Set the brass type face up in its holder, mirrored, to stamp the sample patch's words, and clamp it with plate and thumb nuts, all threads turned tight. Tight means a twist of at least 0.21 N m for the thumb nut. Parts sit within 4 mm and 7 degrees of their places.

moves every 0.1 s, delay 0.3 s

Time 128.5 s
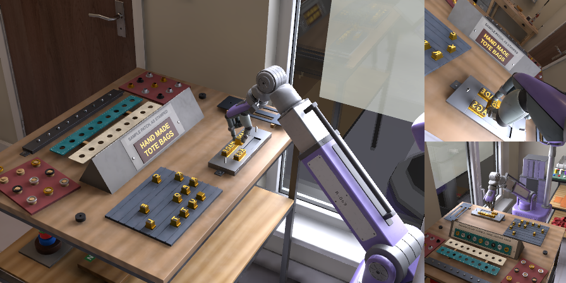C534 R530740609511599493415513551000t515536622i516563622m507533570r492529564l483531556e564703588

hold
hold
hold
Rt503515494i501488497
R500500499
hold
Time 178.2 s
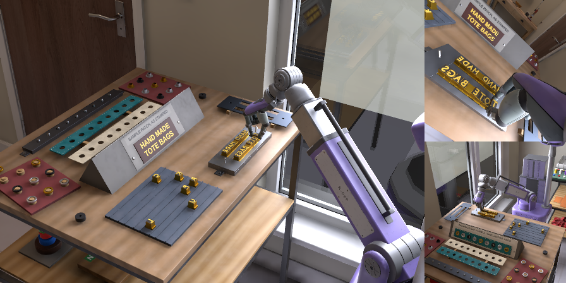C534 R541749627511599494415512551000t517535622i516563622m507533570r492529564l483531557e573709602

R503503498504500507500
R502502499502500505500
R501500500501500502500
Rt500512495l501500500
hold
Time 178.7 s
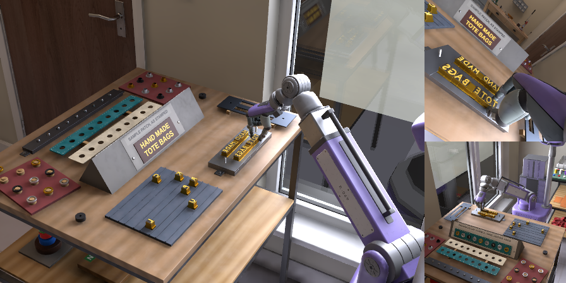C534 R541750627499600500414499551000t517536622i516564622m507533570r492529564l483531557e579714598

R500501500t500509497i501490498
Rt500503499i500497499r500500499l500500501
Rt501500500i501500500r500500501
Rt500499500i501500500r500500501
R501500500t500499500i500501500r499500500
R501497500t500498500r500500499
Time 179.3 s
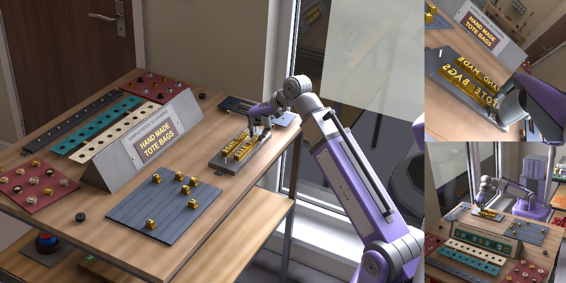C534 R541750627499600501414499551000t516535622i515565622m507533570r493529564l483531557e579714598

R500494500t501496500i500503500
R500488500
R500484500t500496500i500503500m500500503r500500503l500500502
R501484502t499492500i499506500m500501510r499500505l500499505
R501486505t498489500i499510500m500501507r499502509l499501507
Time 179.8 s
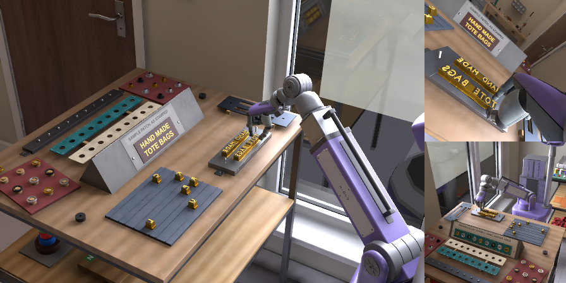C534 R541747627499600501414499551004t517532622i516568623m507533570r493529565l483531557e579711598

R500487512t498488500i499512500m499502509l500500505
R500489519500502500500t499488500i500512500m499502507r499502506l500502508
R500493520500509500500t500489500i500511499m500502507r500501504
R500496517499515500500t500489500i500511499m500501503r500501503l500501502
R500498516499518500500t500489500i500511498m500501502l500501502
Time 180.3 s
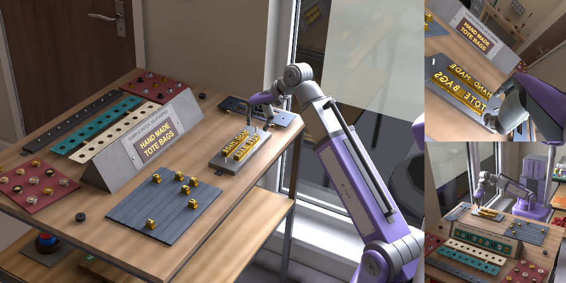C534 R541740632500600501415499552026t515517622i515582623m506535582r492530575l483531565e578705603

R500498516500519500500t500489500i500510498
R500498516500520500500t500489500i500510497l500500502
R501499516500519500500t500489500i500508498m500500501
R501499516500519499500t500490500
R500499516499519499500l500500501
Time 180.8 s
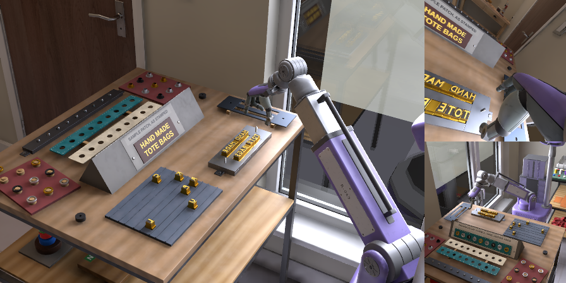C534 R541739641499600499436500577052t515500622i515599620m506536586r492532578l482532570e574703605

R500500515499519500500
R500500516500519500500
R500500516500519499500
R501499516500519499500
R501499515500518500500
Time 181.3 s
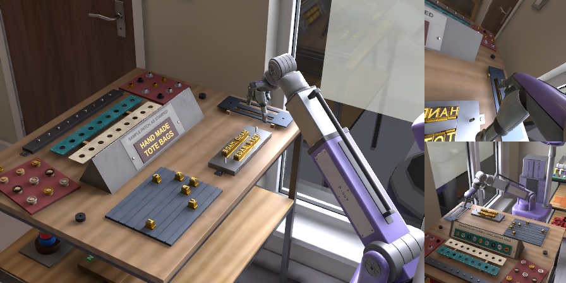C534 R542739649499600498466502594065t515490622i515603618m506536587r492532578l482532570e567702609

R500500516499519500500
R500500516499519500500
R500500516499519499500
R501500516500518499500
R501501516500519499500
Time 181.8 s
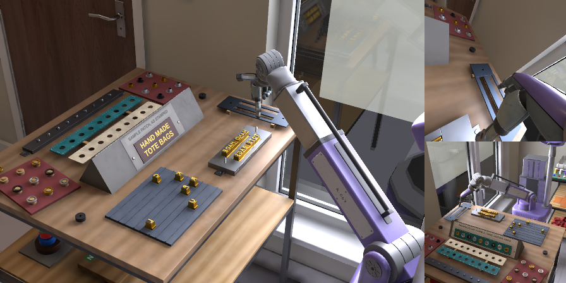C534 R542739658499600496501504600065t515490622i515603618m506536587r492532578l482532570e559701615

R501501515499519500500
R500502516499519500500
R500503515499519500500
R500505515500517499500
R501509515500511499500
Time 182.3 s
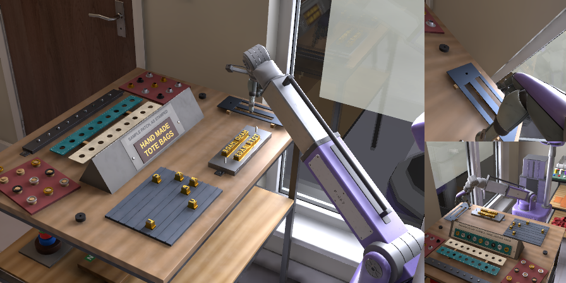C534 R542740667498600495536505593065t515490622i515603618m506536587r492532578l482532570e550701624

R501513515
R501515510
R500514505
R501507501
R501501500
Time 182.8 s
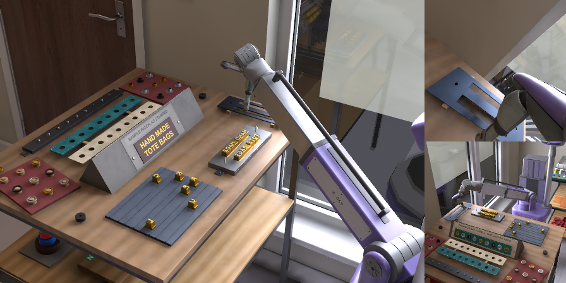C534 R542746674498600495551505586065t515490622i515603618m506536587r492532578l482532570e545705633

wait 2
Ri501500500m500501501
Ri502500500m499506511r499501503l500501502
Ri504500500m498525528r498508523l498505514
Ri505500500m498544532r495535541l494523530
Rm499554522r497561536l490551530
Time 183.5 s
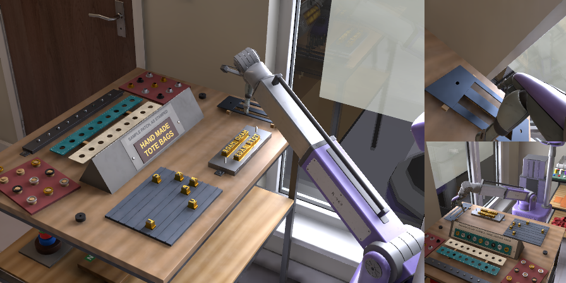C534 R542748675498600495551505586067t515490622i517603619m506540594r491532581l482533572e546707633

Rm500543509r498558517l491557515
Rm500525501r501536501l496544498
Rm500511499r501515497l500519495
Rr500509498l500509495
R501501500m500502500
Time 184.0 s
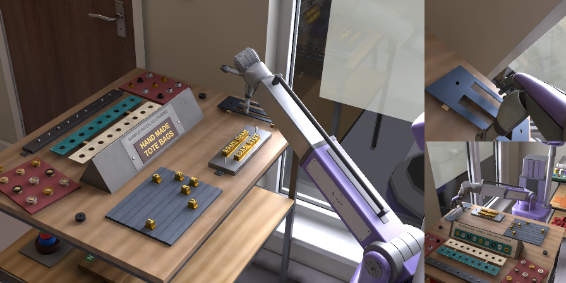C534 R542748675498600495551505586093t515490622i521603619m504601623r487597622l471593603e546707633

R501504500
R500508500
R500512500
R501513500t500504500i500497501m500496500r500496500l501498501
R501509500t500507500i500494502m500493500r500493500l501495503
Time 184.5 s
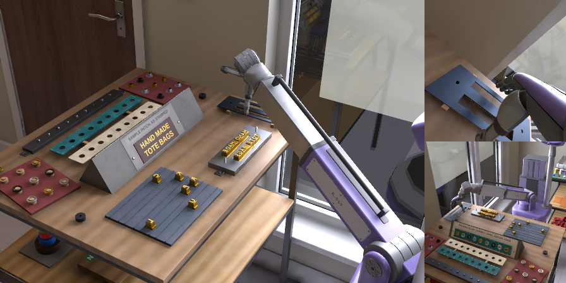C534 R542750675498600495551505586093t515490622i521603619m504605623r488606620l471602598e546709633

R501505500500501501500t500510500i500492503m500490500r500490500l501493504
Rt500510500i500491503m500489500r500490499l500493503
R500500500500500500500t500512502i500478503m500498501r500490500l500492503
R500500500t501532499i499468501m500496501r500496501l500493503
Rt503552492i499461498m500491500r500493501
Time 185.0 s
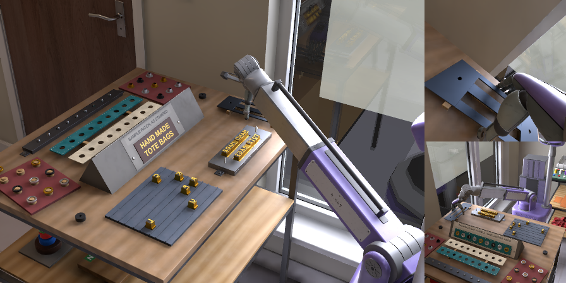C534 R542754675497600496551505586085t515497622i521598621m504596623r488596620l472594602e546713633

Rt504556490i499465498r500495500
Rt504556490i499465498m500491500r500496500
Rt503552491i499465498m500494500r500495500
Rt503549493i499466499
Rt503550492i499465498r500494501
Rt504553490i499464498m500493500r500493501
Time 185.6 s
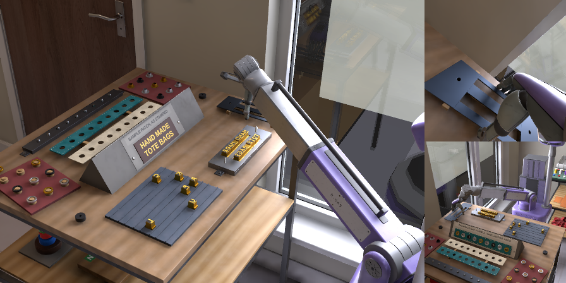C534 R542754675498600496551505586081t515497623i521594622m504593623r487594619l472587605e546713633

Rt504554490i499463498
Rt504554489m500492500
R501497500t503553490
R501493500
R500486499
R500477496
R499473492
R498476486
R496484481500497500500
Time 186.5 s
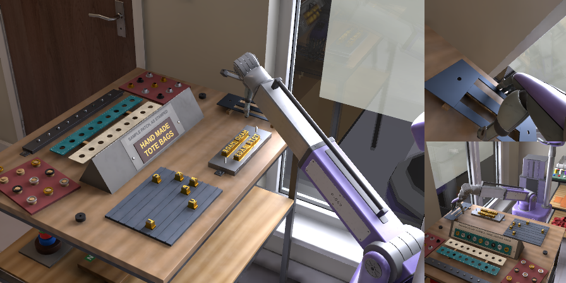C534 R542750675497600495551505586081t515497623i521593622m504593623r487594620l472587605e546708633

R496492480500491500500
R496496480500485500500
R496497481500483500500
R496497481500482500500
R496498481500482500500
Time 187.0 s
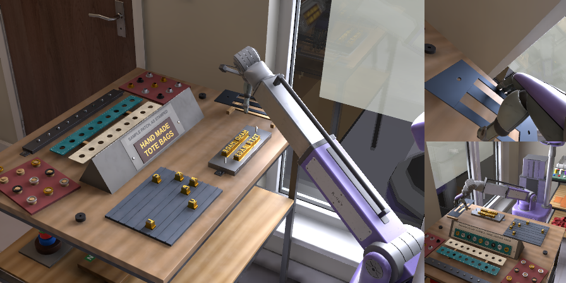C534 R539743666498600495540505591081t515497623i521593622m504593623r487594620l472587605e546703624

R496498481500481500500
R496498481500481500500
R497497481500482501500
R496497481500482501500
R496498481500482500500
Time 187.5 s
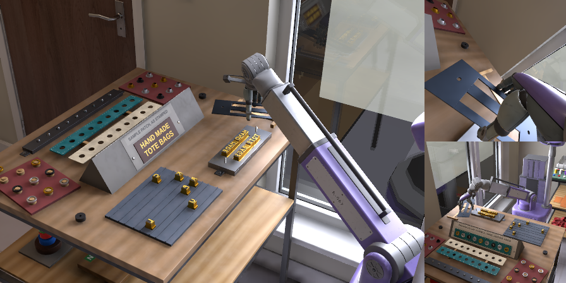C534 R536743655500600495504505600081t515497623i521593622m504592623r487594620l472587605e552704613

R496498481500482500500
R496497481500482500500
R496497481500482500500
R496498481499482500500
R497498482499482500500
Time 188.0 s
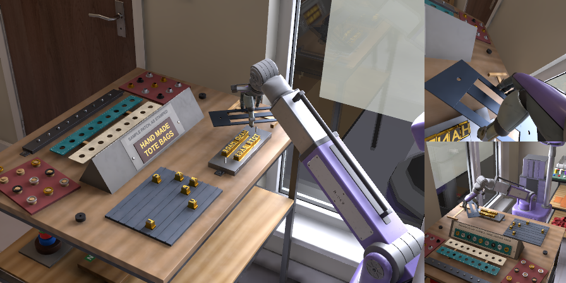C534 R534743646501600496474504596081t515497623i521593622m504592623r487594620l472587605e558705605

R497497482500482500500
R496497481500482500500
R496497481500481500500
R496498481500481501500
R496498481500482501500
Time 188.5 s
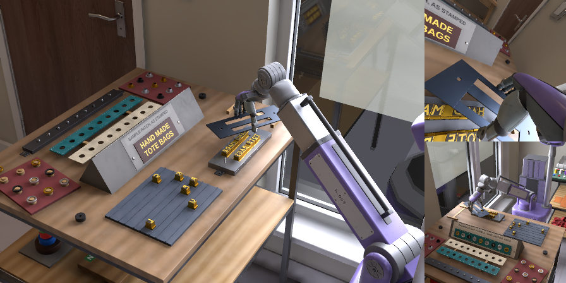C534 R532743636503600497443504582081t515497623i521593622m504592623r487594620l472587605e562705601

R496498482499482500500
R496497481499484500500t502553490i499464498m501493500r501493501
R496498480500487500500
R495499478500491500500
R495501475
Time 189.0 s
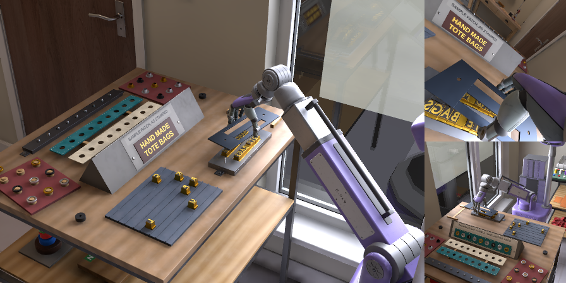C534 R529743625503600498418504557081t515497623i521593622m504593623r488594620l472587605e565706598

R496503478
R497505487
R499504495
hold
hold
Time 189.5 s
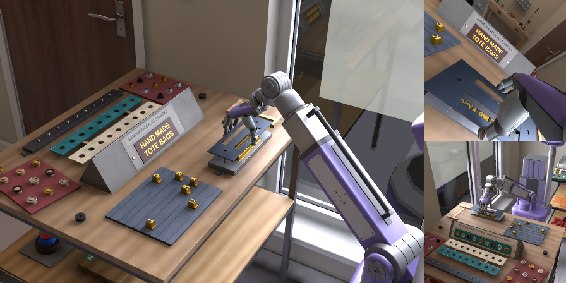C534 R526745615504600498415504552081t515497623i521593622m504593623r488594620l472587605e564708590

hold
R501498499501500498500
R502499499501499496500
R502500500
R501502500
R501503500
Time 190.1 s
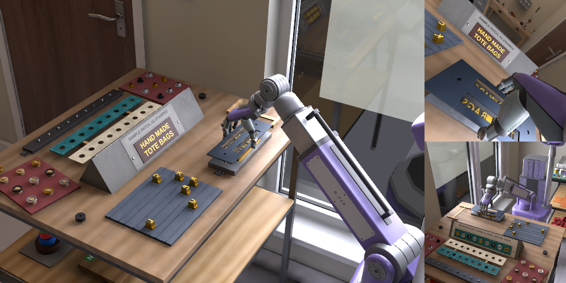C534 R526746615506600499415506552081t515497623i521593622m504593623r488594620l472587605e563709589

R501503500
R501503500
R501503500t504553490i499465499r500493501
R501503500
R500502500
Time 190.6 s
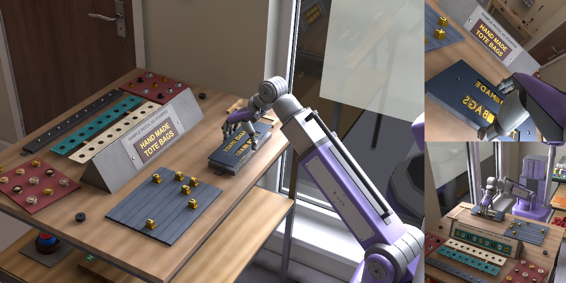C534 R527749615507600498415507552081t515497623i521593622m504593623r488594620l472587605e563711589

R500501500
R501500500500500499500
R501500500
hold
R501502500t502541495i500473500m500494500r500495501
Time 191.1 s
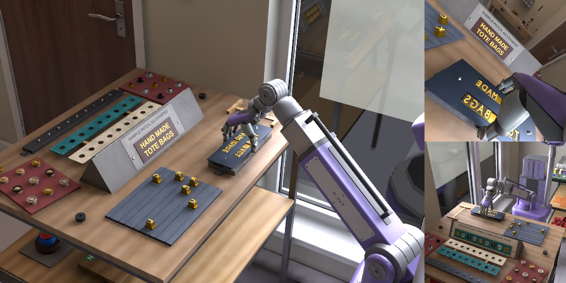C534 R527750615507600499415506552081t515497623i521594622m504593623r488594620l472587605e563712589

R501502500500500500500t500514501i500491501m500498500r500498500
R501502500501500500500t500499500i500501500m500500501r500501500
R501502500m500501500l500501500
R500502500r500501500
Ri500501500m500499500r500501500l500502499
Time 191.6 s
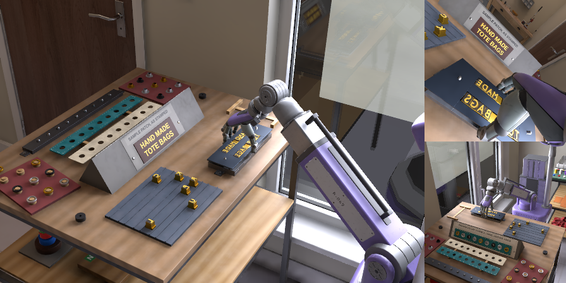C534 R527751615506600500415505552084t516495623i521595621m504594623r487595620l472587605e564713588

R501501500i500503499m500502500r500503500l500503499
Rt500500501i500506498m500508500r500508500l500507497
Rt500498500m500511500r500505500l500508496
Rt500496499i500505498m500508500r500503500l500508496
Rm500502500r500503499l500507496
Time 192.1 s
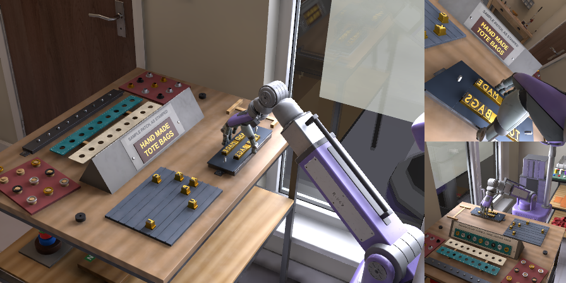C534 R527751615507600500415506552089t515494623i521599620m504599623r487600620l472591603e564713588

hold
hold
R500500500t500499500
hold
R501496500
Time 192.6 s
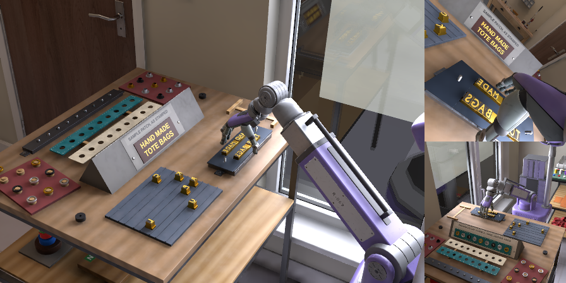C534 R527751615507600500415506552093t515491622i521604619m504606623r487605619l472601598e563713588

R501489500
R501480500i500499500
R500475500
R500478500
R501484500
R501493500
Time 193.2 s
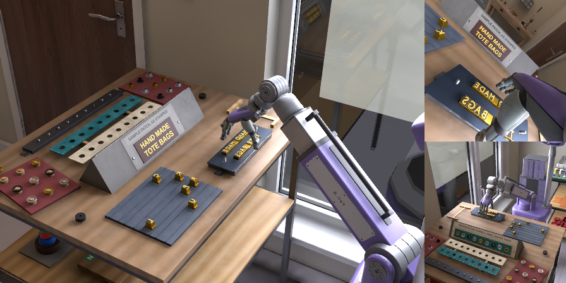C534 R527744615507600500415506552093t515490622i521603619m504606623r487605619l472601598e563707589

hold
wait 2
Ri501501500r500494502l500499501
Ri502501500m501500500r500471502l501484506
Ri502500500m502500500r502441486l504457504
Ri502500500r504438464l508440484
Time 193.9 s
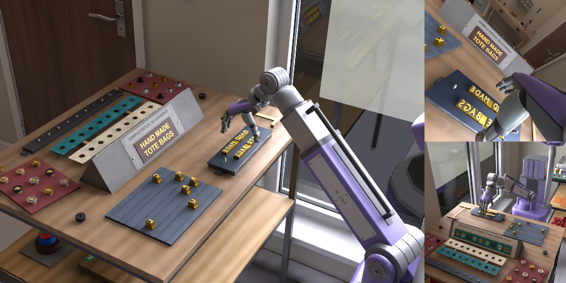C534 R527740615507600500415506552093t515490622i521603619m504606623r487604620l472601599e563703589

Rr503460459l508452470
Rr501487474
Rr501498491l503492483
Rr500499496
Rt500504500i500497501m500496500l502499495
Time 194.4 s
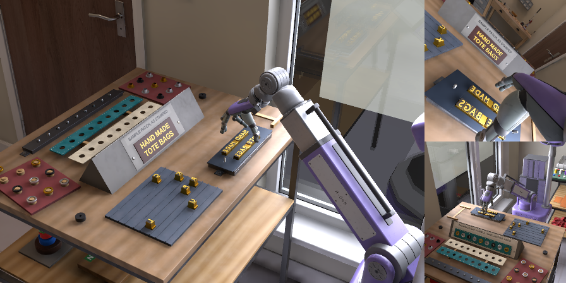C534 R527740615507600500415506552093t515490622i524604619m506606623r491533585l479537583e563704589

Rt500507500i500493502m500492500l501500498
Rt500510500i500491503m500490500r500499499
Rt500510500i500492502m500489500
Rt500510500i500493502m500489500
Rt500511500i500492501m500489500
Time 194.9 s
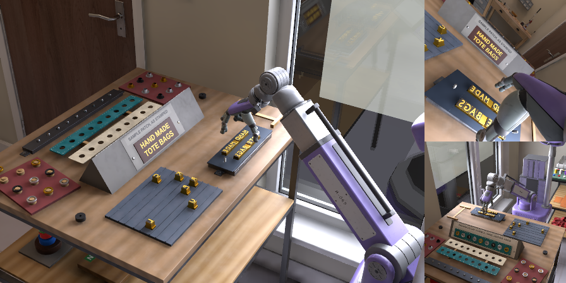C534 R527740615507600500415506552086t515497622i524598621m506598623r491532579l481532571e563703589

Rt500510500i500491501m500489500
Rt500508500i500490500m500489500
Rt500506500m500495500
Rt500505500i500494500m500496500
Ri500498500m501500500
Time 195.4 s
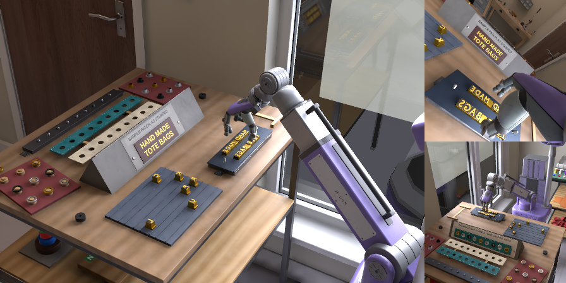C534 R527740615507600500415506552055t515512622i524584623m506581623r491531579l481532571e563703589

Rt500506499i499492500m500493499r500499498l501500499
Rt500496500i500498500m500499500r500500499l501500500
Rt500498500i500498500
Rt499500500i500499500m500500501
Rt501519496i499490499m500490498r500499497l501500498
